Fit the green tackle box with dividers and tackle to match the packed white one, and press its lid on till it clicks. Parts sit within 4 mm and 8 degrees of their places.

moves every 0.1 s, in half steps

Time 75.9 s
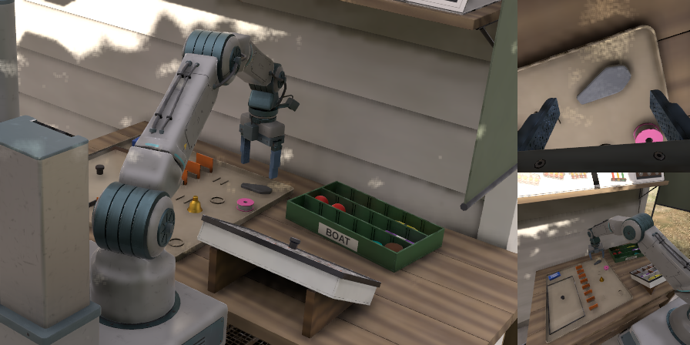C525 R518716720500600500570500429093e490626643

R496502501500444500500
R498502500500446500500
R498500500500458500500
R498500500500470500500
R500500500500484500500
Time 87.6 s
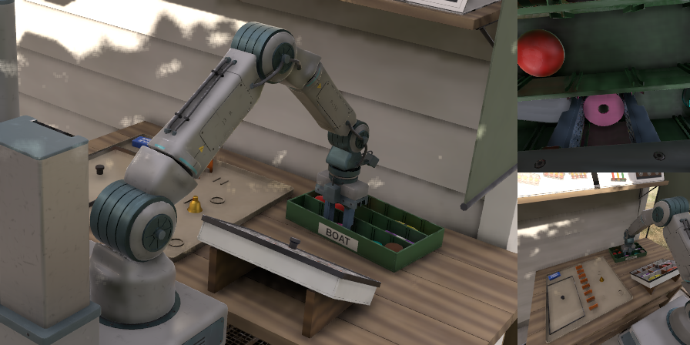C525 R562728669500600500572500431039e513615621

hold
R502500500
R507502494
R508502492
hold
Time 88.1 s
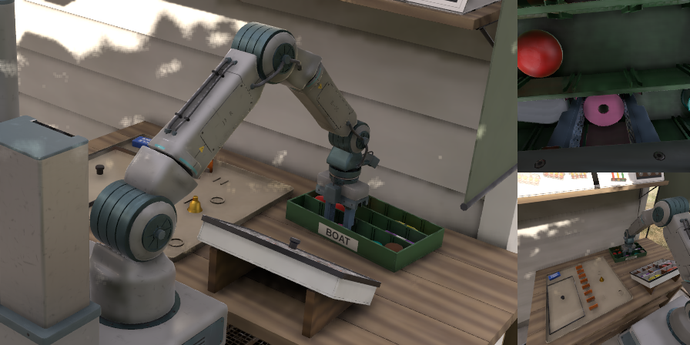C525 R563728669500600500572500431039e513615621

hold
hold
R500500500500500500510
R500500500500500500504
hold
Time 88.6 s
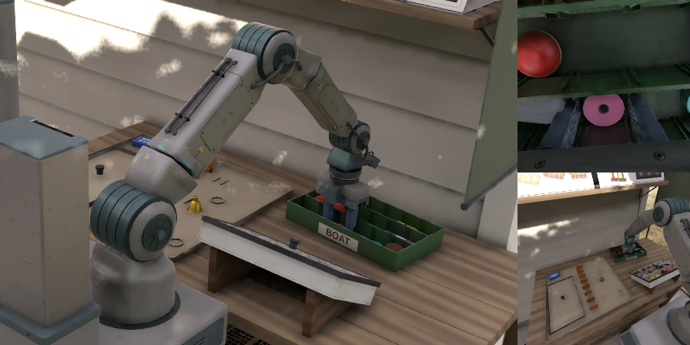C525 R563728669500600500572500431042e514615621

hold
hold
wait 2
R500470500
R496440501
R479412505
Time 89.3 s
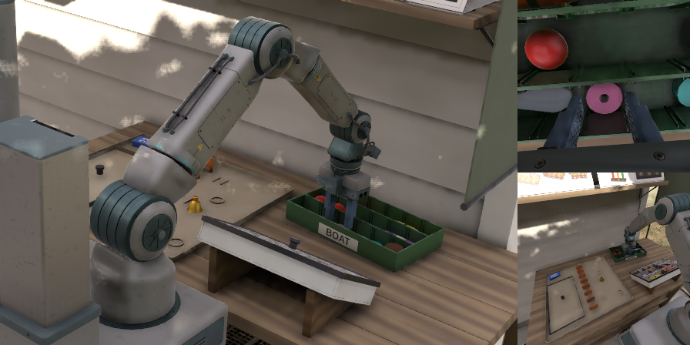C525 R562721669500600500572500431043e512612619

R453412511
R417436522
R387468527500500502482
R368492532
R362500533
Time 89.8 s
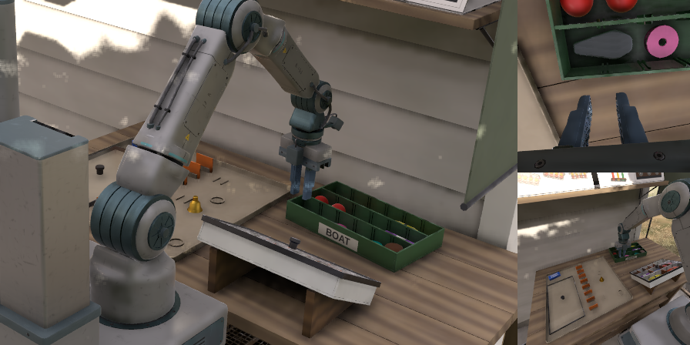C525 R537710675500600501572501431025e497601616

R359502536
R359504536
R359504536
R360508534
R364510533
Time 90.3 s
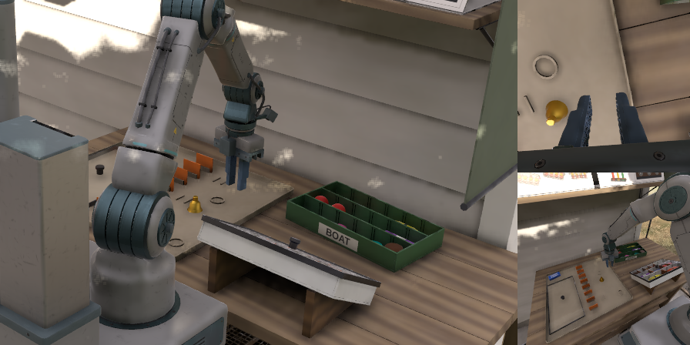C525 R501711684500600500572500431025e481597618

R372514531
R399512524500500500500
R432510518
R467504508
R488502503
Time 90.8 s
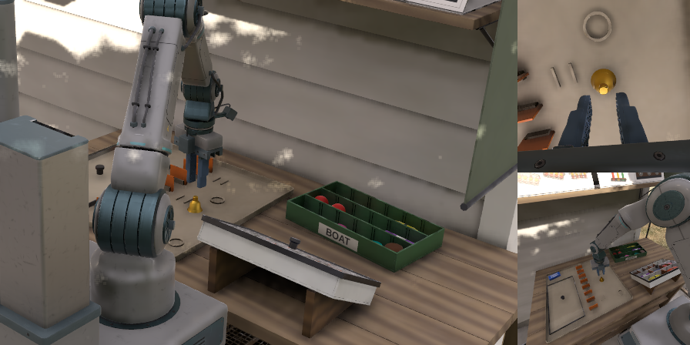C525 R482713688500600500572500431025e471598622

hold
hold
R500522500
R500544500
R500552500
R500540500
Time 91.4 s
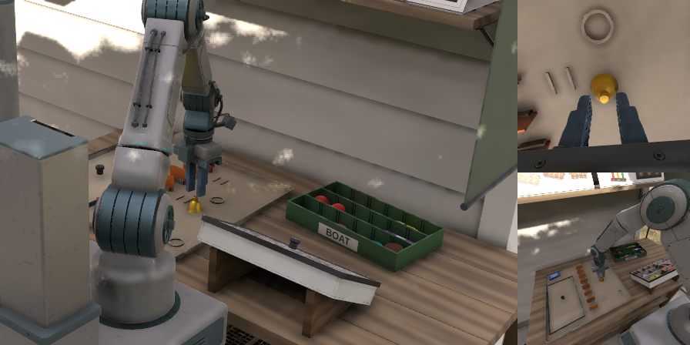C525 R482720688500600500572500431025e472601625

R500522498
hold
hold
R500500500500500500483
hold
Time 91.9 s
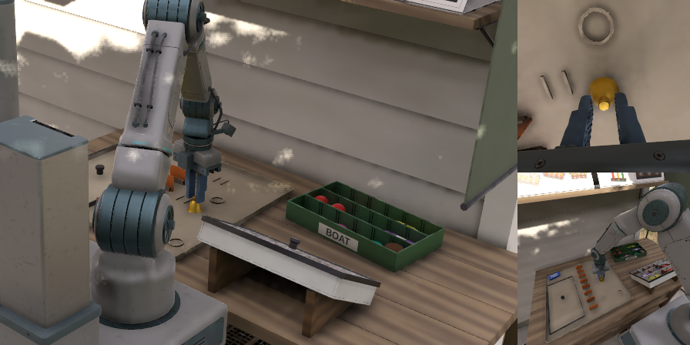C525 R482723688500600500572500431011e472602627

hold
hold
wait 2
R500470500
R504440499
R517410496
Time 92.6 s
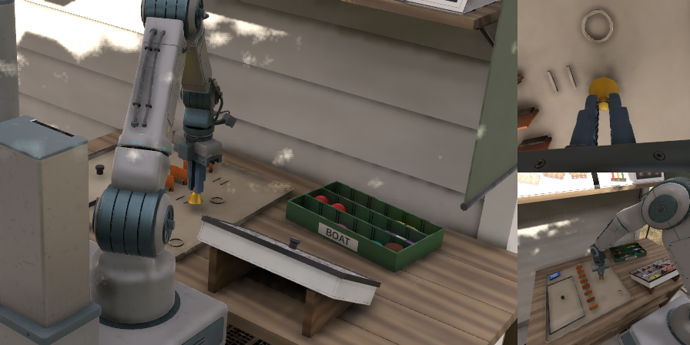C525 R482716688500600500572500431010e472600624

R538408489
R573430478
R603464467
R626488459
R634498457
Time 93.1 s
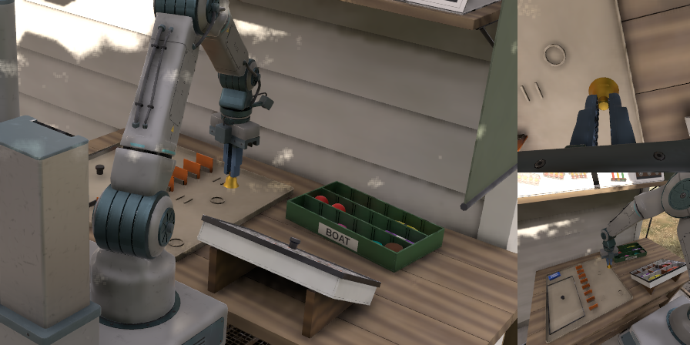C525 R505703681500600500572500431010e478594614

R635502455
R637504454
R638502456
R638504456
R638508456
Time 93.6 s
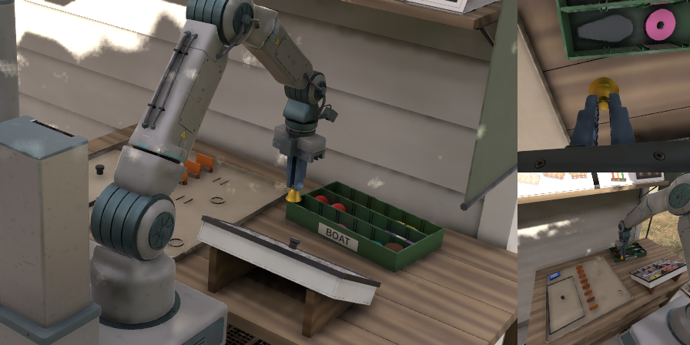C525 R540704670500600500572500431010e493597612

R635514455
R632518458
R620524461
R593522469
R563516479
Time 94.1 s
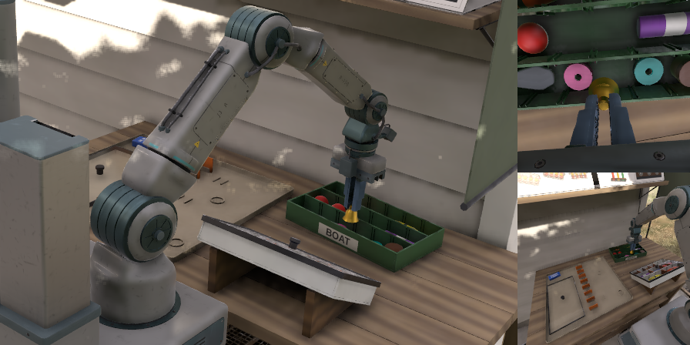C525 R569709661499600500572501431010e510606612

R531506491
R512502497
hold
hold
R498520500
R498540499
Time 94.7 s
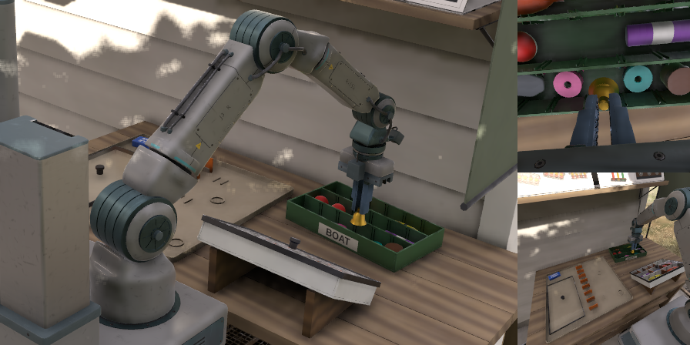C525 R572711660500600500572500431010e513608612

R498556499
R500554500
R500542500
R500528500
R500514500
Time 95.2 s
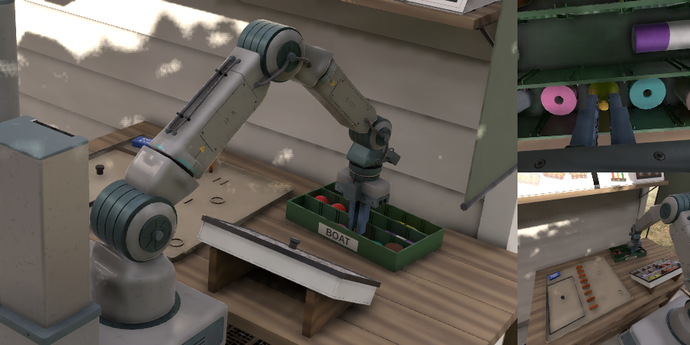C525 R572722660500600500572500431010e516613615

hold
hold
R500502500500500500507
hold
hold
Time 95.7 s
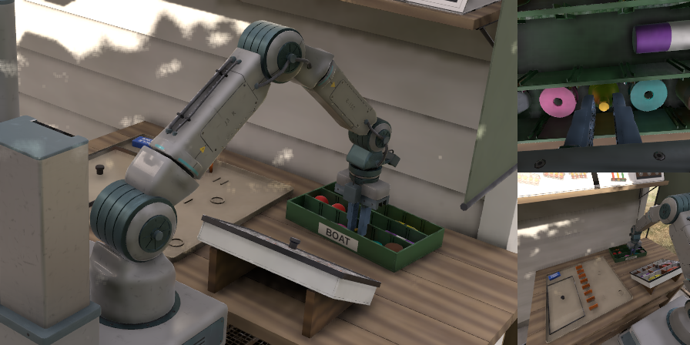C525 R572723660500600500572500431017e516613615

hold
hold
hold
R500472500
R498444500
R483426508498490500500
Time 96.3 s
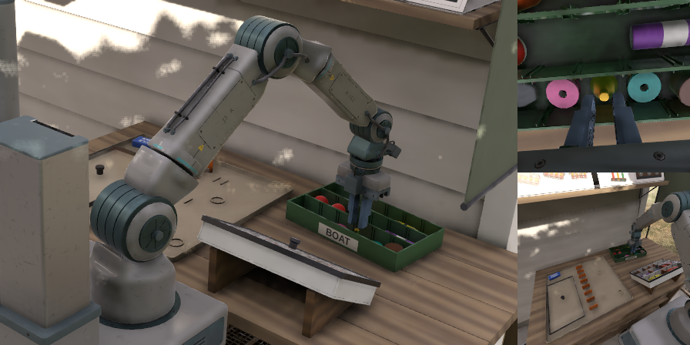C525 R571716660500600500572500431017e515610614

R463432517497476503500
R438454533497460503500
R419480540495450503540
R404496546495442503540
R401498549493438504540
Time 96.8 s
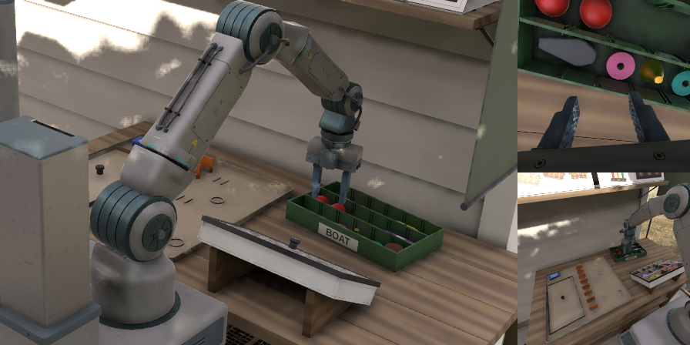C525 R553708669499600496594500465059e507604613

R401496549492436502540
R401496551492436502539
R401496549494436501500
R401496549494436501500
R401496549494438499500
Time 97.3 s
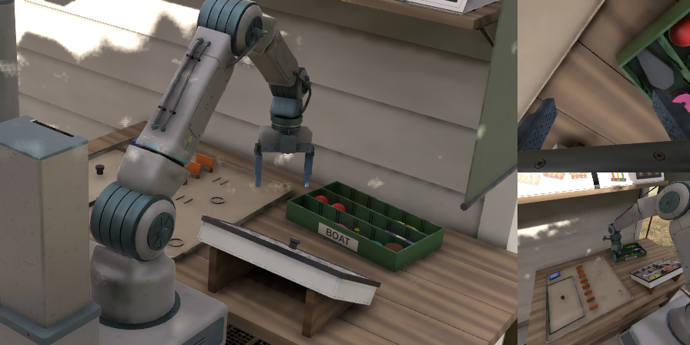C525 R528707681502599490598500521098e498603618

R402496553493438498500
R404496552493436498500
R406498554493436496500
R409500557493438496500
R410500561492438494500
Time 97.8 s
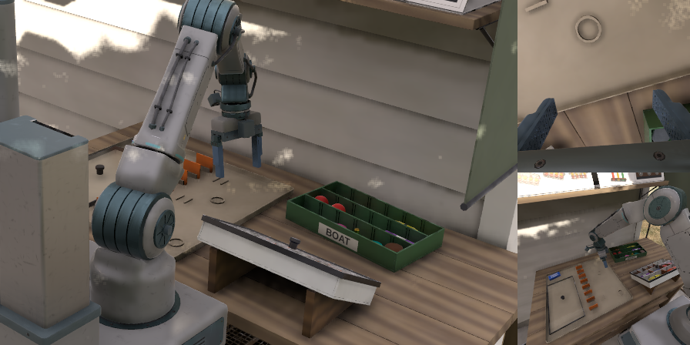C525 R503706695513598487572500569098e488605626

R415502564492438492500
R418502567493438489500
R418504571493438489500
R421504573495438487500
R422506578496438484500
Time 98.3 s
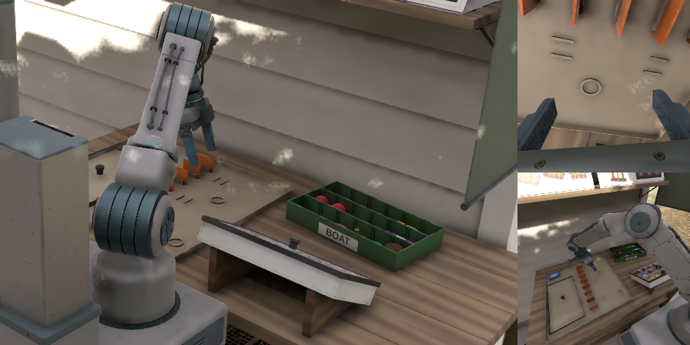C525 R482707713529596492525500597098e477613637

R425506582498438484500
R428506585500438484500
R430506587502438481500
R429508589504438481500
R429508591506438482500
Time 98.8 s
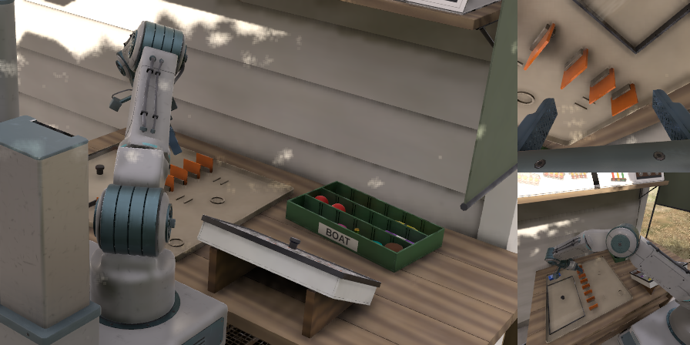C525 R464709734542590512471501596098e463625647

R432508595508438484500
R435510596510438483500
R442514602513438485500
R450518607513438487500
R465520609514440490500
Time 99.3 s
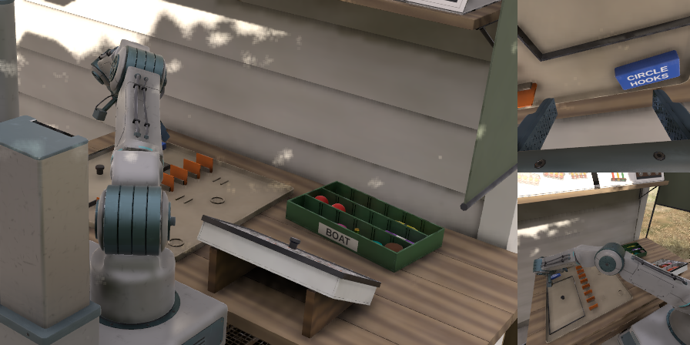C525 R448712760539582542426501567098e453640653

R473522607515444492500
R486518588513456495500
R492512562509470496500
R498504533506484499500
hold
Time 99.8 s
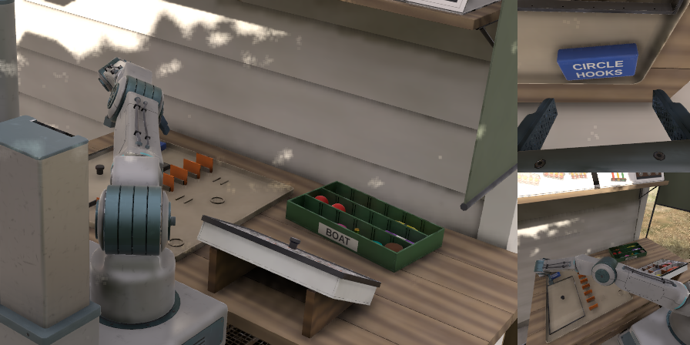C525 R445715776528577557410501543098e451657658

hold
hold
hold
R506526499500500500492
R508550498
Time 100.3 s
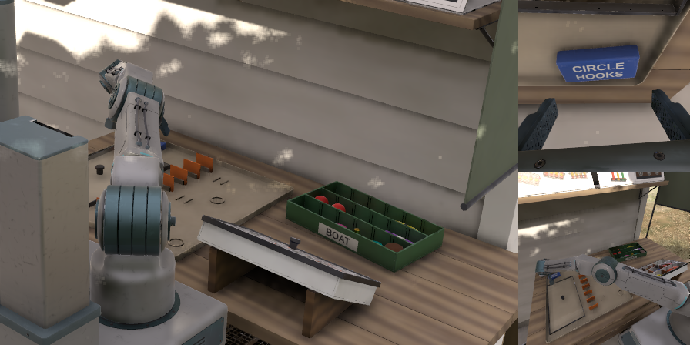C525 R446718776528577558410500543090e452658658

R506558499
R502538500
R500518498
hold
hold
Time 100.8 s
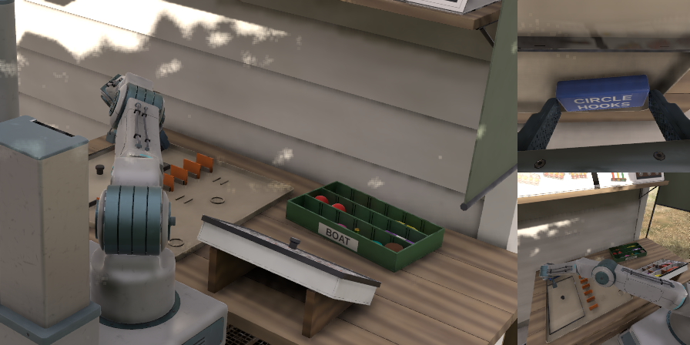C525 R446726776528577558410500543090e452662659

R500500500502500500486
hold
R500500500500500500500
hold
hold
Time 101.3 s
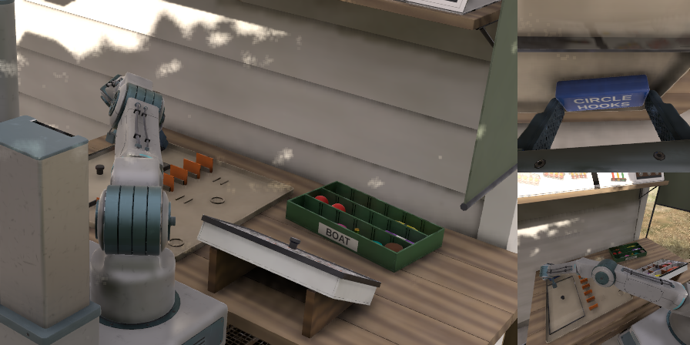C525 R446726776528576558410500543083e452661659

R500500500500500500504
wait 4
R502476500
R501452496500502500500
R506434484500510500500
R508438465500520500500
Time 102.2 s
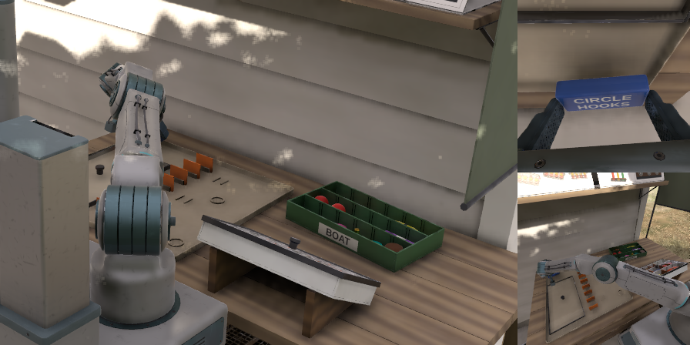C525 R447716774530576557412500547083e452656658

R516452440500534500500
R523464416500548500500
R528474405500558500500
R528478403498562500500
R532486410498564499500
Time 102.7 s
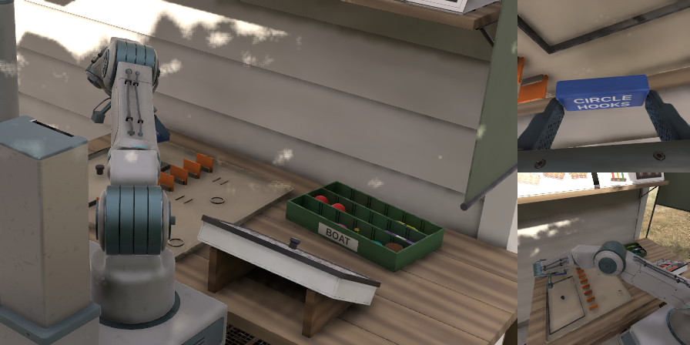C525 R453709753551577539441499580083e450637651

R533492416498564499500
R532496420498564499500
R531496423500564500500
R529494423500564500500
R529496423498564500500
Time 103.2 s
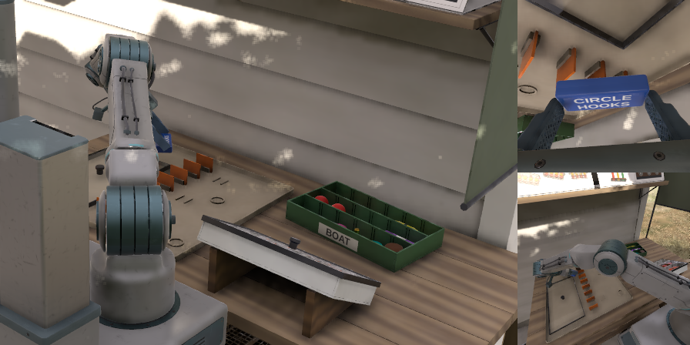C525 R461707733564577506492499600083e447634650

R529496425498564500500
R530498427498564500500
R528500429500564500500
R526502430500564500500
R529502433498564500500
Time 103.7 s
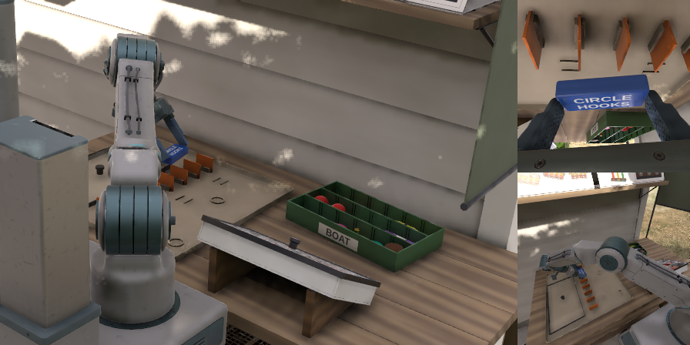C525 R468707715557577471545499589083e451634650

R528504436498562500500
R529506440498562500500
R529506440498564500500
R530508443500564500500
R530510447500564500500
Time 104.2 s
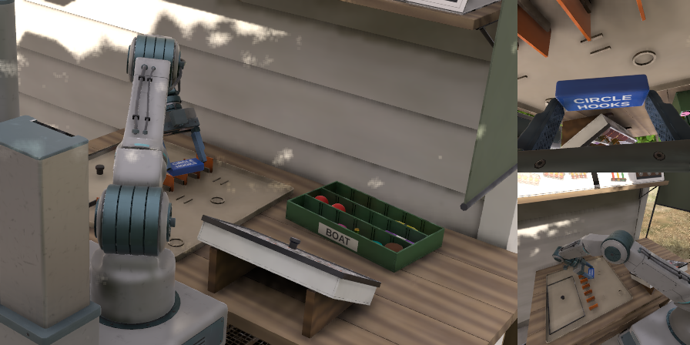C525 R476709700534577445585500552083e461632651

R529510450500562500500e558490494
R531510451498562500500e561488489
R532510453500562502500e557484488
R530512456500564502500
R531512458500564500500
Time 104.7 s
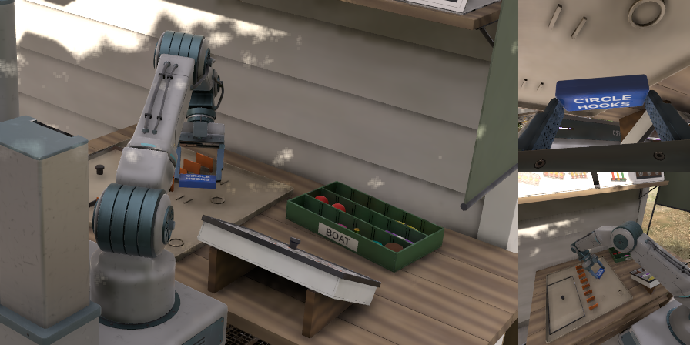C525 R484712688499577436600500499083e475629648

R531512459500562500500
R528512462500556500500
R523518468500548500500
R516538480500532500500
R510558489500516500500
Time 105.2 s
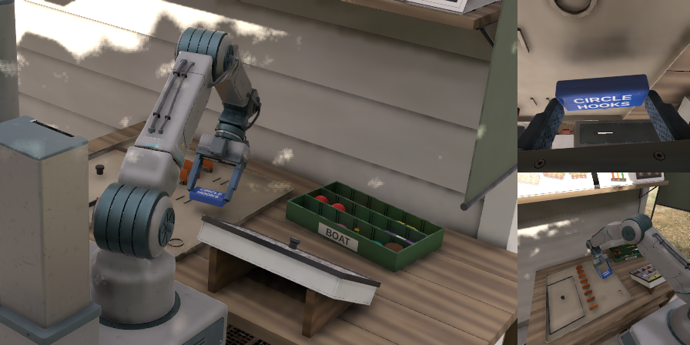C525 R490718680474576441592500460083e486625644

R503556497
R500538500
R500518500
hold
hold
hold
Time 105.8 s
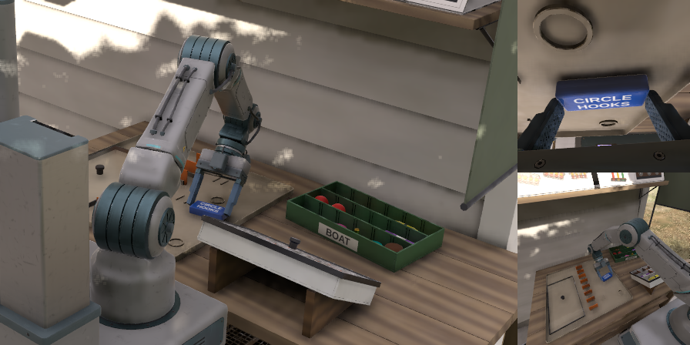C525 R490725680474577441591500459083e487630646

R500500500500500500514
hold
hold
hold
R500500500507500496500
R500502500520500491500
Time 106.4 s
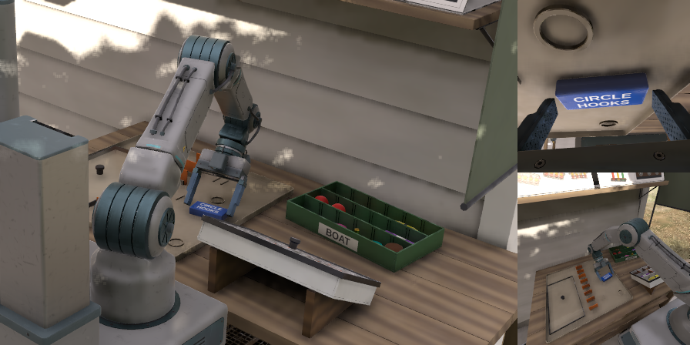C525 R490726681474578442591500459097e487629645

R502504501535500483500
R503506503550500478500
R504506507559500473500
R503502505561502471500
R503500505554502475500
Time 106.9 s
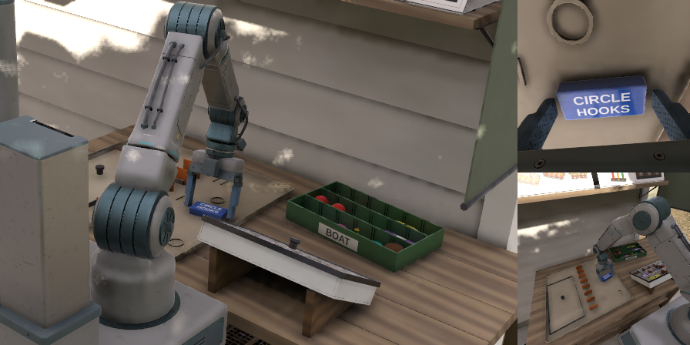C525 R490727681491598480591500459097e480609632

R503498505541500482500
R503498505524500488500
R503500503511500495500
R500500502
R502500500500500500500
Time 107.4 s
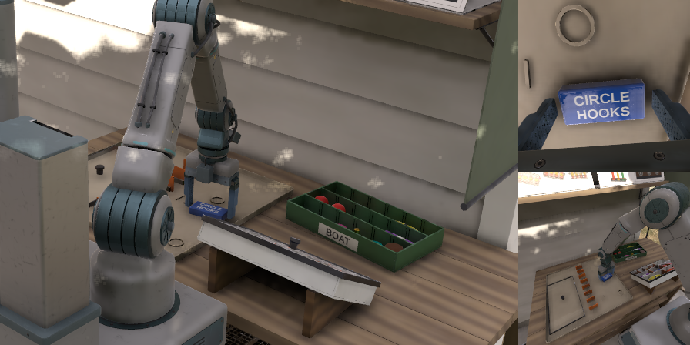C525 R491727682500600500591500458097e477602626

hold
R498500500500500500482
hold
hold
hold
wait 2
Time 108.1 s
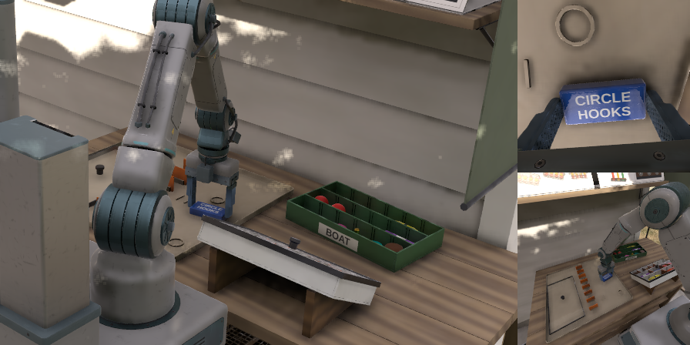C525 R491727682500600500591500458083e477602626

R500474500
R502444500
R512416499
R530408497500504500500
R563426495498508500500
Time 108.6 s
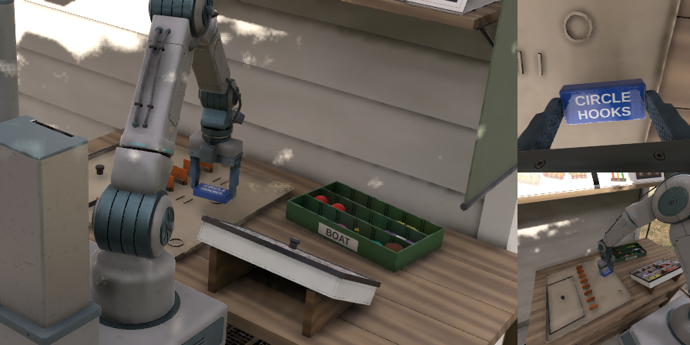C525 R493713682500600501591500458083e476596618

R594454490498510500500
R621484489500512500500
R633496486500514500500
R636502485500516500500
R636504485500516500500
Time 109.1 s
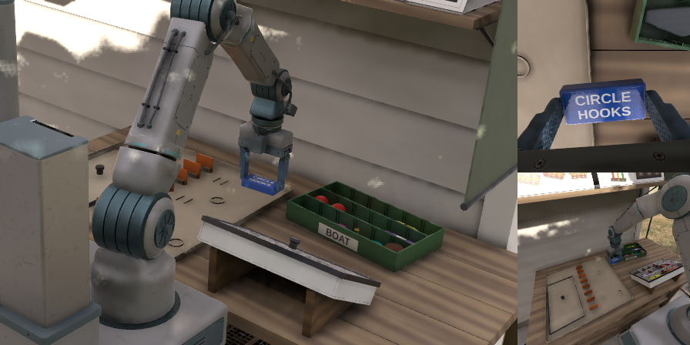C525 R522707679499600500585500448083e488598617

R634504486500516500500
R634504486500516498500
R637508487500516498500
R635514488501514498500
R629522487502514500500
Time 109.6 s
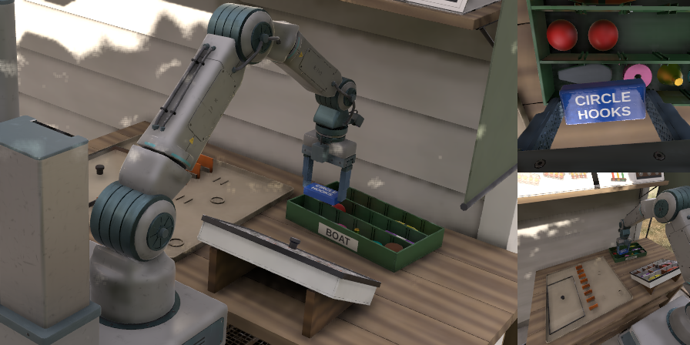C525 R557709676500600500577500437083e504608620

R618524488502514500500
R592522490500510500500
R562514493500506498500
R530506497500504498500
hold
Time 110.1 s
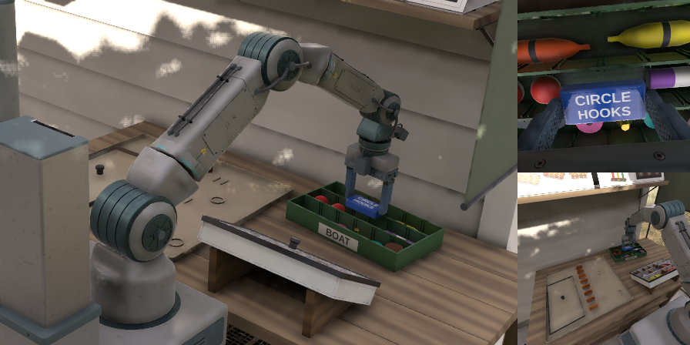C525 R577713674500600500572500431083e517619622

hold
hold
hold
R498520500
R498540500
R498554500
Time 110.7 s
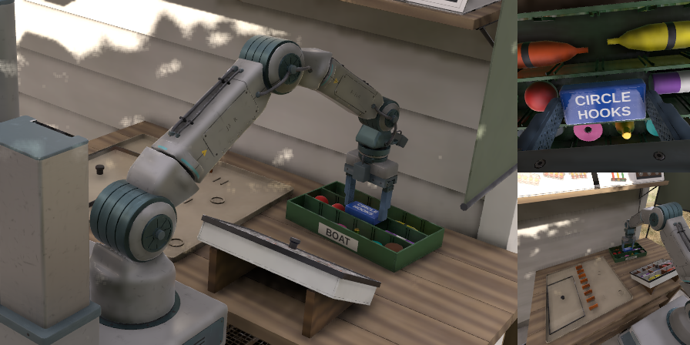C525 R577718675500600500572500430083e517621623

R500550500
R500540498
R500528498
R500512500
R500504500
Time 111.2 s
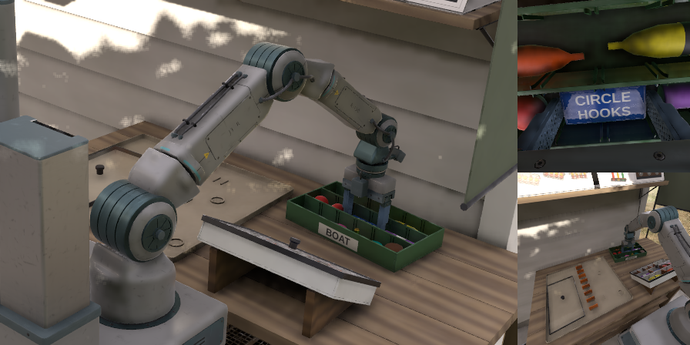C525 R577726674500600500572500430083e519625625

hold
hold
R500500500500500500510
R500500500500500500505
hold
hold
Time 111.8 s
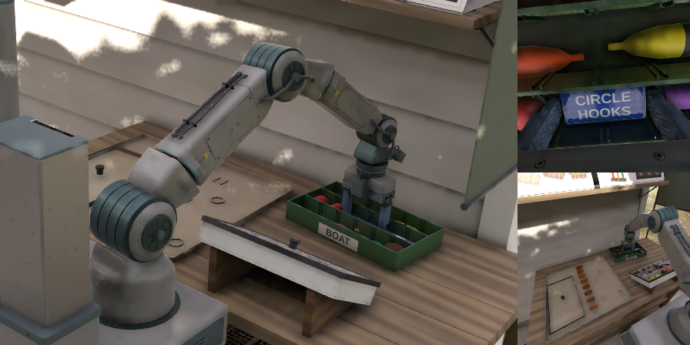C525 R577726674500600500572500430088e519625625

hold
hold
R500470500
R494440499500498500500
R467418500502490500500
R434422500500478500500
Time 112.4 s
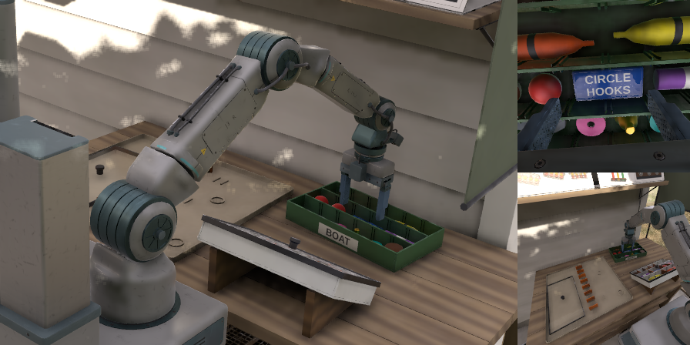C525 R573714674500600501575500434088e516619622

R399446500500466500500
R376476499500458500460
R362496498498452500460
R358500499498450500460
R355500498499450502469
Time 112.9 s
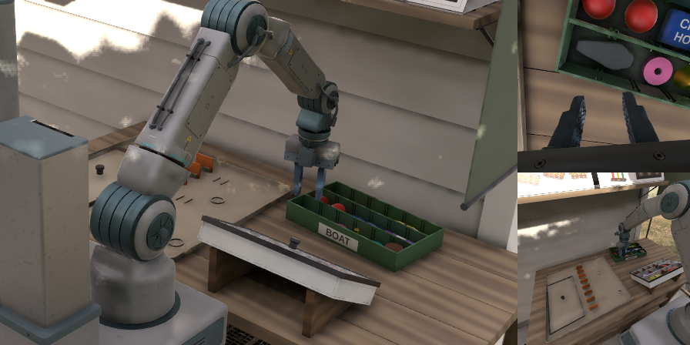C525 R541710674501600500595499467023e500602616

R355500498500450502500
R355500498500450502500
R354500500500450500500
R355500498498450500500
R355500498500450500500
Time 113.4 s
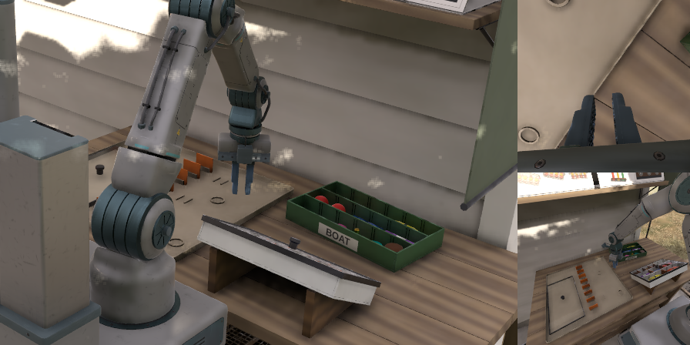C525 R504710673501600500599499511017e485594611

R355502498500450502500
R356502500500450502500
R356502500498450500500
R356500500500450500500
R355502498500450502500
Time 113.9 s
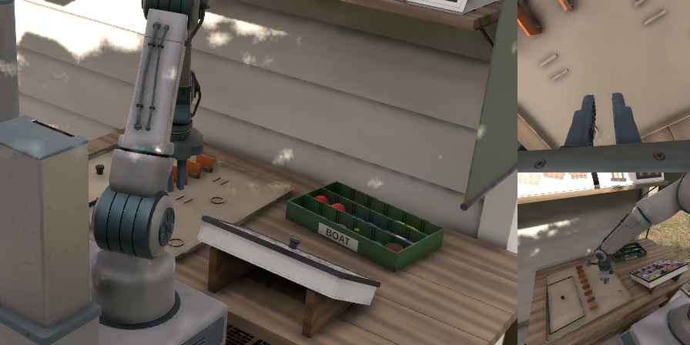C525 R467710673501600500585499553017e473591610

R357504497500450502500
R362506498498452500500
R368506499500456500500
R397506498500464500500
R430506499500476502500
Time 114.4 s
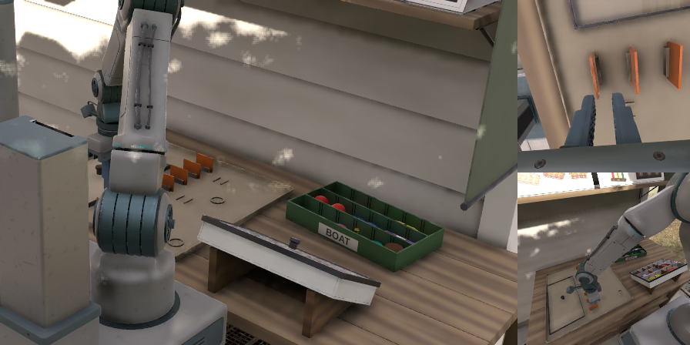C525 R436712672501600500559500580017e463592614

R467502500500488502500
R488500501
R500500500
hold
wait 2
R500520500
